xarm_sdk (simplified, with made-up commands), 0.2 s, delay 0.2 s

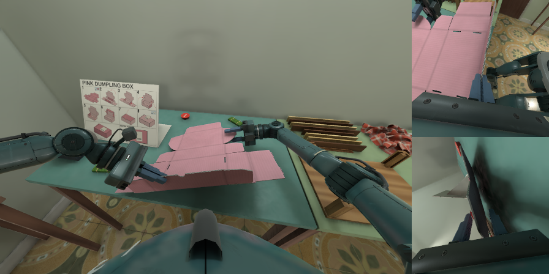R 601 -105 78, 13 95 -27, -22 -24 -95, 38. L 323 124 162, -3 -75 -66, -100 4 1, 2. Base. Head 0 42. Camera 113 0 510, 74 0 -67, 0 -100 0
right.set_servo_cartesian([601.4, -105.4, 77.8, -105.8, 10.1, -10.6])
right.set_gripper_position(296)
left.set_servo_cartesian([323.4, 124.4, 161.6, 179.3, -48.7, -91.6])
left.set_gripper_position(17)
base.move(0.0, 0.0, 0.0)
head.move(-0.1, 42.1)

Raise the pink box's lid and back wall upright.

right.set_servo_cartesian([602.7, -74.3, 70.8, -105.8, 10.1, -10.6])
right.set_gripper_position(184)
left.set_servo_cartesian([323.3, 124.4, 161.7, 179.1, -48.9, -91.5])
left.set_gripper_position(0)
base.move(-0.1, 0.0, 0.0)
head.move(-0.2, 42.1)
